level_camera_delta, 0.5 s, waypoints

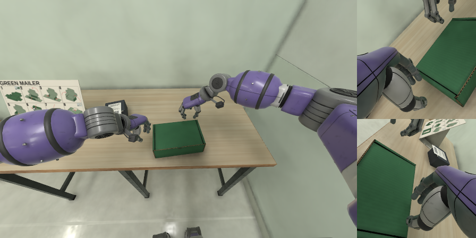R 57 428 423, 1 99 10, -99 0 11, 33, tips 15 23 124, 23 71 126, 6 71 126, -10 41 66. L -151 421 304, 0 100 3, -31 3 -95, 32, tips 15 -23 124, 23 -70 125, 7 -71 125, -10 -40 66. Base. Camera 571, 0 73 69, 100 0 0

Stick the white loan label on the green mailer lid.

R510500499502500500501t500500500i500501500m500501500r500500500 L432509585515468500497t500498500i500501500m499501500r500501500 B500500500
